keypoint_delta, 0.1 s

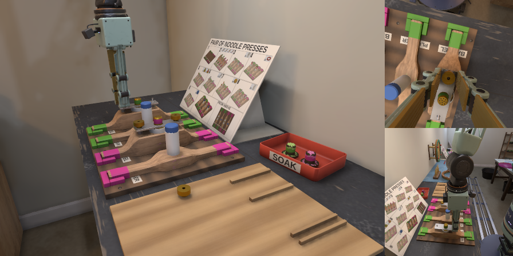R -235 231 856, 0 100 0, -50 0 86, 35. Camera 329, -1 37 93, 100 3 0

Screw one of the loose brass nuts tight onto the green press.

R500500500490500516510500484
